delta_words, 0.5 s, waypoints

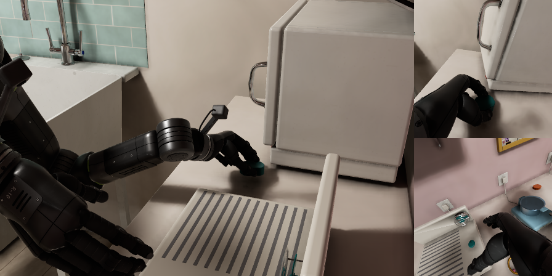R -106 325 441, 59 64 50, 55 14 -82, 96, tips 15 -12 123, 21 106 124, 4 106 125, -13 107 122, -28 104 102. L 101 493 892, 74 67 -1, -9 9 -99, 33, tips 16 -20 125, 24 -66 126, 6 -70 126, -9 -41 64, -21 -39 59. Camera 533, 0 43 90, 100 0 0

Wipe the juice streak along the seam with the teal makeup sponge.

R right 0 tipaway 0 L left 68 down 3 away 20 ccw 3 close 15t499497500i500500499m500504499r500500499l500500500
